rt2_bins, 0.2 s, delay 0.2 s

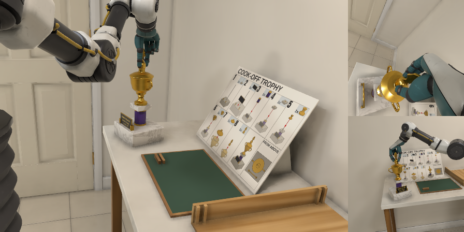R 676 -329 276, 0 0 -100, 100 1 0, 19, tips 22 30 125, 17 68 126, 1 61 126, -10 42 62, -21 40 55. Base. Camera -458 -440 498, 94 -1 -34, 1 -100 6

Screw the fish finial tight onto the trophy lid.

0 128 128 128 128 128 128 177 120 127 128 135 126 128 133 132 128 128 128 128 128 128 128 128 128 128
